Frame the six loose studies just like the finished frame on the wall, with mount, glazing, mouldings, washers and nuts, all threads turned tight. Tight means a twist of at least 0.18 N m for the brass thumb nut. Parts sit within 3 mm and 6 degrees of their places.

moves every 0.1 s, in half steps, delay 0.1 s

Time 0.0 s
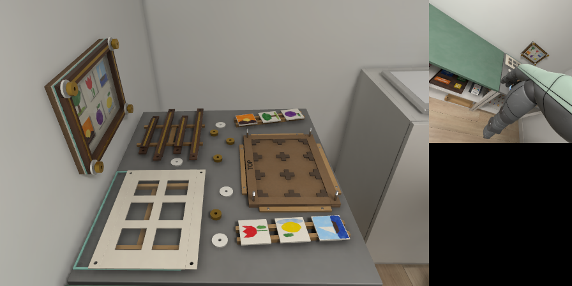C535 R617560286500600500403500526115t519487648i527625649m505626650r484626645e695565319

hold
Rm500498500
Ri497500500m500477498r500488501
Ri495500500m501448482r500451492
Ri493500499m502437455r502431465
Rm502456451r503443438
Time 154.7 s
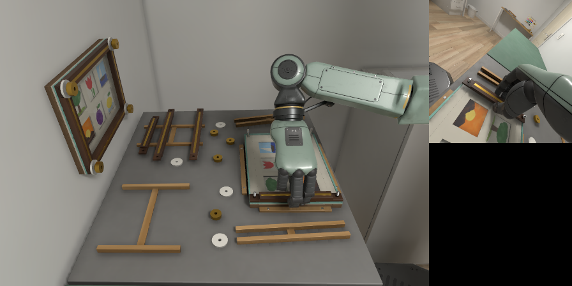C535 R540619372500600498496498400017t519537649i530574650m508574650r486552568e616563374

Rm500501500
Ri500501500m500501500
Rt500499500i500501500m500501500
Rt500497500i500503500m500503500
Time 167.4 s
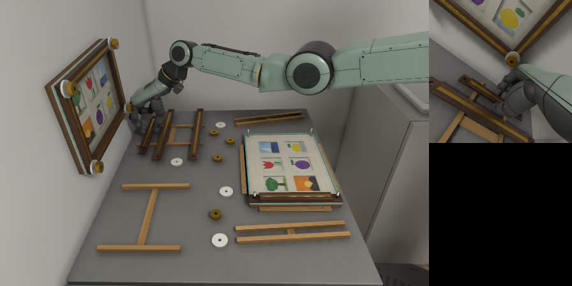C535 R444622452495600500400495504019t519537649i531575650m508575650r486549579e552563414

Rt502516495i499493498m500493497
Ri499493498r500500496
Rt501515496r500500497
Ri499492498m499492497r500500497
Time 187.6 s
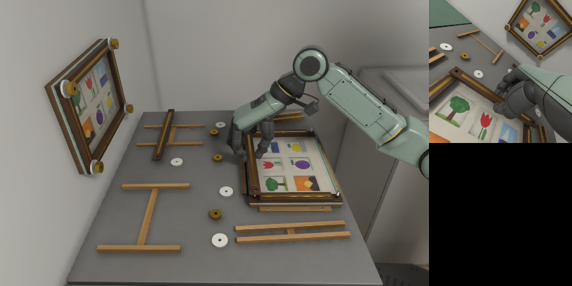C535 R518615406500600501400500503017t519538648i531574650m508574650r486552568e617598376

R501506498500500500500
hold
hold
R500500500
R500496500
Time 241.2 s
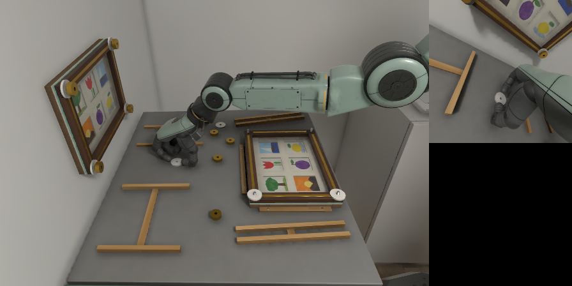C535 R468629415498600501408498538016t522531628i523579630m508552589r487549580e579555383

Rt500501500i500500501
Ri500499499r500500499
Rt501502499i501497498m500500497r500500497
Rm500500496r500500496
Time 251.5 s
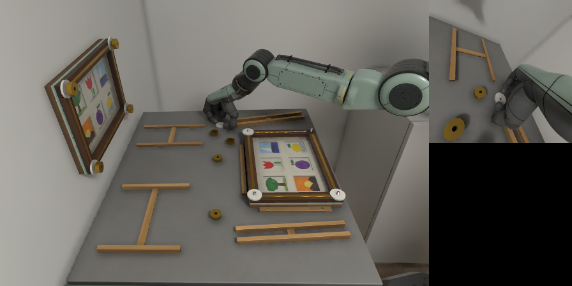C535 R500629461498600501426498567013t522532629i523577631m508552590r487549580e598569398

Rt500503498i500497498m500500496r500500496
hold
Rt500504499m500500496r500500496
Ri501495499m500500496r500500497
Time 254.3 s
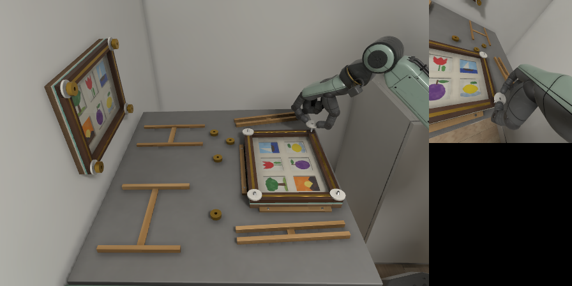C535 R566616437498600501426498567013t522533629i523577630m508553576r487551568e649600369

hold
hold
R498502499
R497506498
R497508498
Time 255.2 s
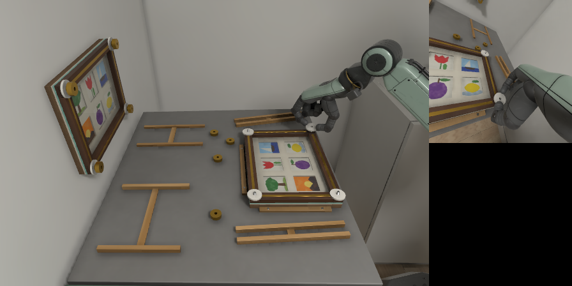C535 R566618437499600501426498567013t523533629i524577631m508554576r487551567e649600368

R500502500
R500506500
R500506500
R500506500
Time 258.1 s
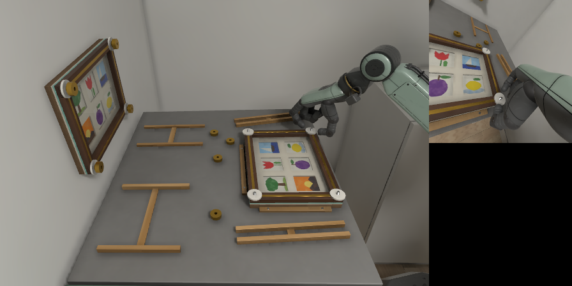C535 R566621437499600501426498567024t522526629i522586630m508553589r487549579e650600367

R500460500
R500450500m500500501
R500458500
R500472500
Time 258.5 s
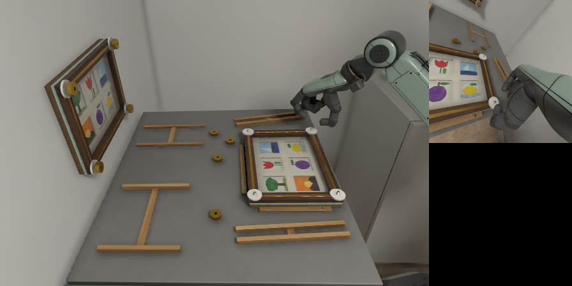C535 R566613437498600501426498567024t522526629i522586630m508553589r487549579e647599370

R500484500
hold
R500500500
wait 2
Rt501498504i499504506
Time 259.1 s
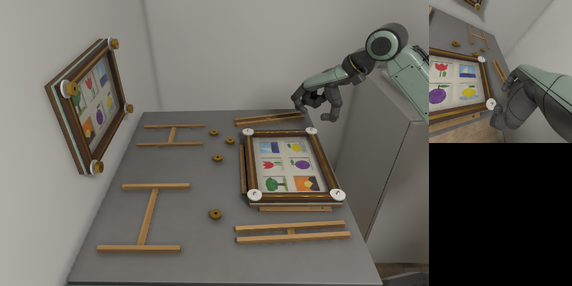C535 R566609437499600501426498567024t522526629i522586630m508553590r487549579e646599371

Rt501488514i497516516
Rt502473519i497530518
Rt498467513i499531509
Rt498475504
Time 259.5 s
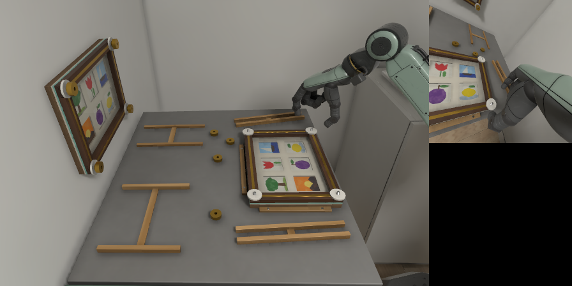C535 R566609437499600501426498567048t523513644i519606648m508553590r487549579e646599371

Rt497488499i501507499
Rt498496499
hold
Rt499501500i500494501
R494498501t500505501i500490501
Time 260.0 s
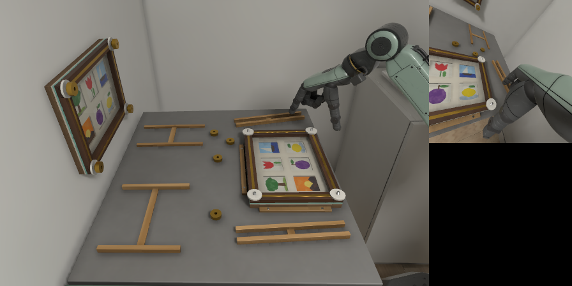C535 R566609437499600501426498567083t520487648i520625648m508553590r487549579e646599371

R484494502t500508501i500490501
R473492504t500510501i500491500
R462490506t500509500i500490500
R452490506t500507499i500490500
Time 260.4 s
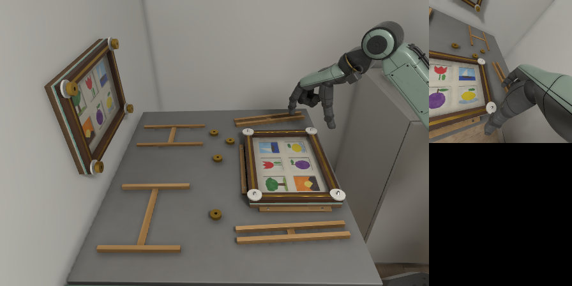C535 R563608437499600501426498567071t520493649i520614650m508553590r487549579e643598373

R444490508502500501500t500506499i500490500
R438494509t500507500i500490500
R437498508t500509500i500489500
R437498508t500510500i500489500
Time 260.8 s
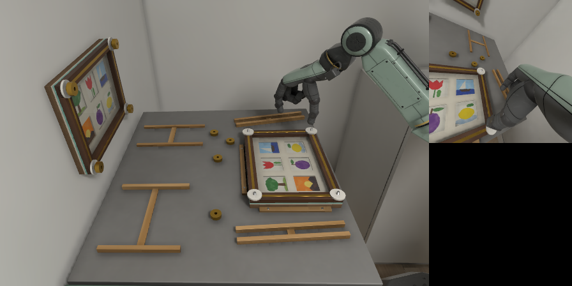C535 R550606439499600501426498567051t520505649i520599650m508553590r487549579e634595378

R437498508t500510500i500489500
R438500509t500510500i500494500
R440500508t500511500i500496500
R438498509t500511500i500496500
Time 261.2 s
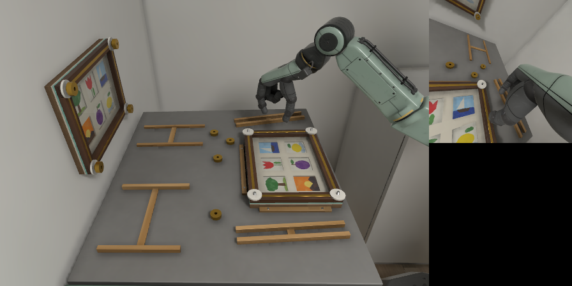C535 R536606441499600501426498567033t520517649i520586650m508553590r487549579e625591382

R437498508t500501500i500499500
R437500508t500507498i501489498m500500498r500500499
R438500509t500501500i500499500m499500500r500500501
R438500509t500504500r500500501
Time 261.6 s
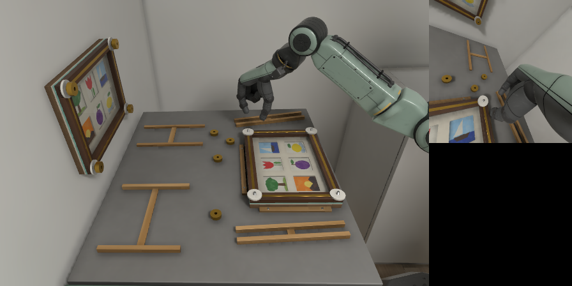C535 R522606443499600501426498567022t520526649i520581650m508553589r487549579e615586386

R438500506t500503500i500499500r500500501
R440504508t501513497i502487497m500500497r500500497
R441510509t500501500i500502500m501500500r500499500
R447518508i499506501m500500501r500500501
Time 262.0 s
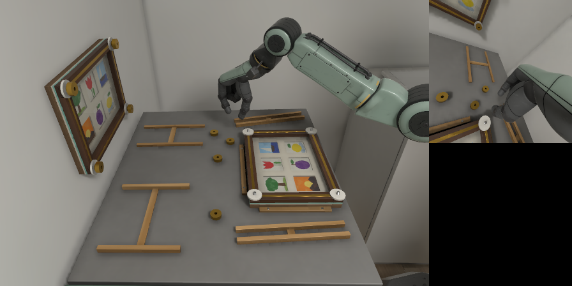C535 R508606445499600501426499567012t520533648i521576649m507553589r487549579e605579389

R452524506
R459528506
R468528505
R479522503
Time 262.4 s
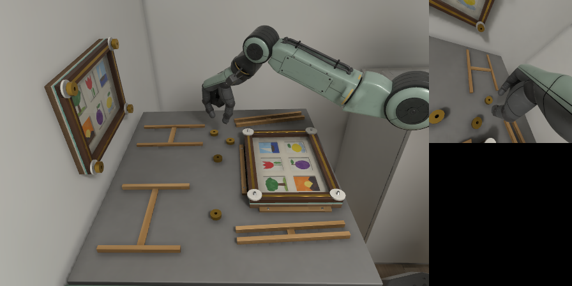C535 R497611447499600501426499567017t520531648i521581650m508553590r487549580e598572391

R487514501
hold
R500502500
hold
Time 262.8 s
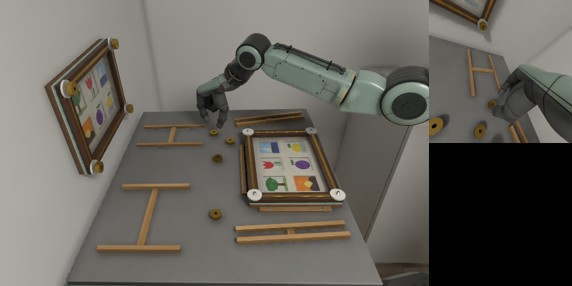C535 R494615447499600501426498567017t520531648i521581650m508553590r487549580e596571391

hold
R502512501
R502524501
R502534501502502501500
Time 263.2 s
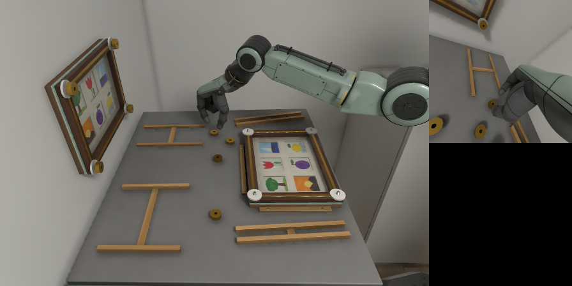C535 R494616447498600501426498567017t520531648i521581650m508553590r487549580e596571391

R502536501
R501528498500500500500
R500514500
R500506500
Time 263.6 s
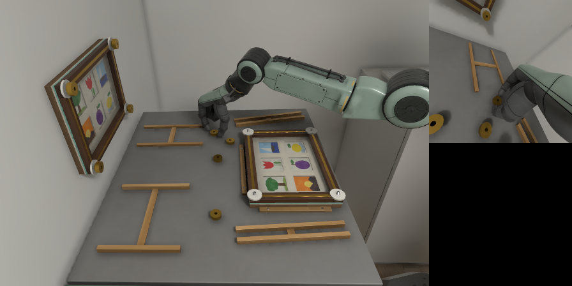C535 R494623447498600502426497567017t520531648i521581650m508553590r487549580e597572390

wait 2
Rt500503500i500498500
Rt500505500i500496500
hold
Rt500504500i500496500
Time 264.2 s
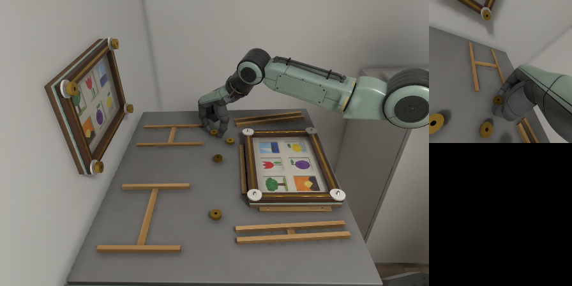C535 R494623447498600502426497567013t520533648i521579650m508553590r487549580e597572390

Rt500504500i500496500
Ri500496500
Rt500501500i500499500
Rt500505499i501496499m500500498r500500498
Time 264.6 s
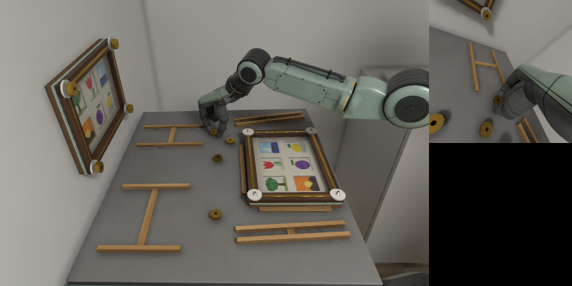C535 R494623447498600502426497567010t520535649i521576650m508553590r487549580e597572390

Rt500509497i501492497m500500496r500500496
Rt500510497i501491497
Rt500510497i501490497m500500496r500500496
Rt501510498m500500496r500500497
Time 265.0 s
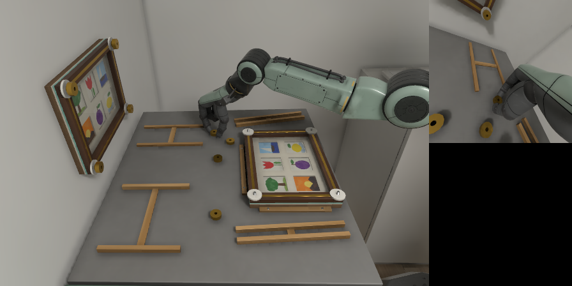C535 R494623447498600502426497567008t520536648i521575650m508553586r487549576e597572390

Rm500500496r500500497
Rm500500496r500501497
hold
R500498500i501491498m500500496r500501497
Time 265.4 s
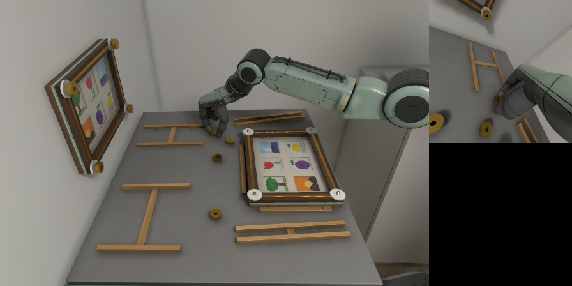C535 R494623447498600502426497567008t520536648i521575650m508553581r487549573e597572390

R500492500
R502480501m500500497r500501497
R506462499m500501498
R521450497
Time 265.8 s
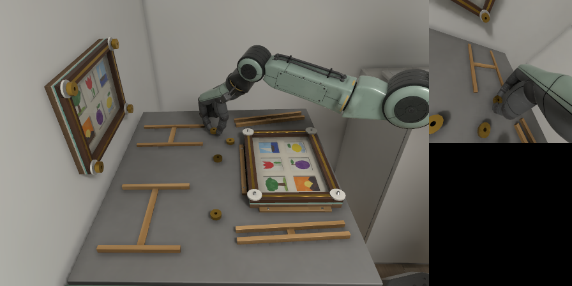C535 R495620447498600502426497567008t520537648i521575650m508553577r487550569e597572390

R543442493r500501499
R567450490
R585466488
R598482487
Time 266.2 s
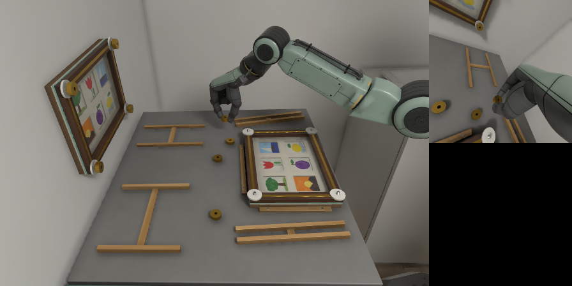C535 R506609445497600502426496567009t520537648i521575650m508554576r487552568e603577389

R605494487
R608500486
R609502484
R609502484
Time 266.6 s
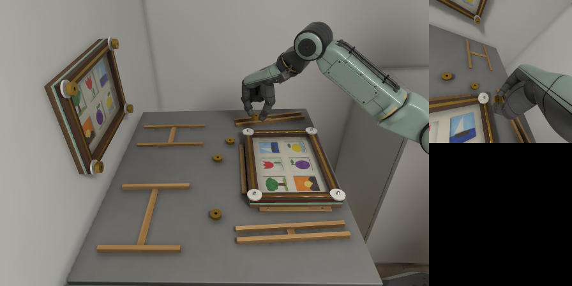C535 R529607442497600502426496567009t520537648i521575650m508554576r487552568e619588383

R611502485
R609506484
R607512485
R591514486
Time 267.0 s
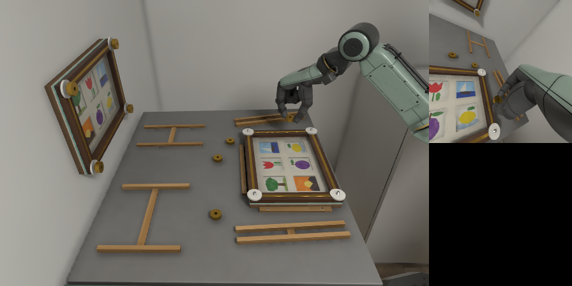C535 R553608438497600502426496567009t520537648i521575650m508554576r487552568e636596376

R567514490
R539512495
R516508498
hold
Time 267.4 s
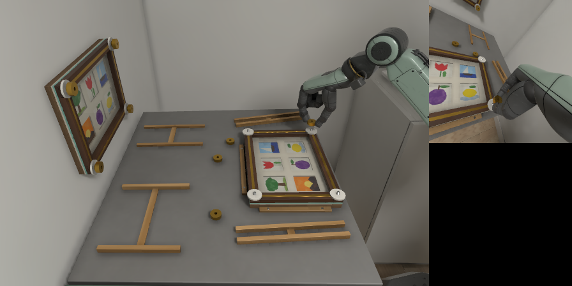C535 R565610436497600502426497567009t520537648i521575650m508554576r487552568e647599370

R500500500
hold
R500502500
R500508500
R500512500
